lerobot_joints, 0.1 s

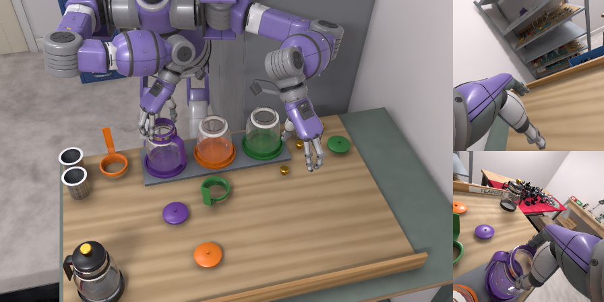R joints 130 3 -97 119 81 -113 157, 379 34 174, 3 2 -100, 72 -69 1, 72, tips 15 4 125, 24 92 128, 6 91 125, -10 43 56. L joints 103 71 -56 107 56 -94 61, 530 399 248, 0 1 -100, -82 -57 0, 96, tips 15 10 124, 24 -102 126, 6 -104 125, -10 -40 66. Torso joints 399. Base. Camera 1328 248 1125, -67 -2 -74, -3 100 0
{"right_j1.pos": 129.8, "right_j2.pos": 2.8, "right_j3.pos": -96.7, "right_j4.pos": 118.9, "right_j5.pos": 81.0, "right_j6.pos": -113.4, "right_j7.pos": 157.3, "right_grip.pos": 75, "right_thumb_x.pos": 15.3, "right_thumb_y.pos": 4.0, "right_thumb_z.pos": 124.6, "right_index_x.pos": 23.7, "right_index_y.pos": 91.8, "right_index_z.pos": 128.1, "right_middle_x.pos": 5.9, "right_middle_y.pos": 90.6, "right_middle_z.pos": 125.3, "right_ring_x.pos": -9.9, "right_ring_y.pos": 43.3, "right_ring_z.pos": 56.1, "left_j1.pos": 103.1, "left_j2.pos": 70.9, "left_j3.pos": -55.6, "left_j4.pos": 106.7, "left_j5.pos": 56.2, "left_j6.pos": -94.5, "left_j7.pos": 61.4, "left_grip.pos": 100, "left_thumb_x.pos": 15.2, "left_thumb_y.pos": 9.9, "left_thumb_z.pos": 123.7, "left_index_x.pos": 23.8, "left_index_y.pos": -102.1, "left_index_z.pos": 125.5, "left_middle_x.pos": 6.0, "left_middle_y.pos": -103.7, "left_middle_z.pos": 125.5, "left_ring_x.pos": -9.9, "left_ring_y.pos": -39.9, "left_ring_z.pos": 65.6, "t1.pos": 398.9, "forward.pos": 0.0, "left.pos": 0.0, "turn_left.pos": 0.0}

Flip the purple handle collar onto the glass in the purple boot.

{"right_j1.pos": 130.1, "right_j2.pos": 2.9, "right_j3.pos": -96.3, "right_j4.pos": 118.1, "right_j5.pos": 82.2, "right_j6.pos": -113.5, "right_j7.pos": 156.1, "right_grip.pos": 77, "right_thumb_x.pos": 14.3, "right_thumb_y.pos": 3.0, "right_thumb_z.pos": 124.6, "right_index_x.pos": 23.8, "right_index_y.pos": 93.4, "right_index_z.pos": 128.1, "right_middle_x.pos": 5.9, "right_middle_y.pos": 92.6, "right_middle_z.pos": 125.3, "right_ring_x.pos": -9.9, "right_ring_y.pos": 42.8, "right_ring_z.pos": 56.1, "left_j1.pos": 103.1, "left_j2.pos": 70.9, "left_j3.pos": -55.6, "left_j4.pos": 106.8, "left_j5.pos": 56.2, "left_j6.pos": -94.5, "left_j7.pos": 61.4, "left_grip.pos": 100, "left_thumb_x.pos": 15.3, "left_thumb_y.pos": 10.1, "left_thumb_z.pos": 124.3, "left_index_x.pos": 23.9, "left_index_y.pos": -103.7, "left_index_z.pos": 125.4, "left_middle_x.pos": 5.9, "left_middle_y.pos": -103.8, "left_middle_z.pos": 125.5, "left_ring_x.pos": -10.1, "left_ring_y.pos": -40.0, "left_ring_z.pos": 65.4, "t1.pos": 399.2, "forward.pos": -0.1, "left.pos": -0.1, "turn_left.pos": 0.0}
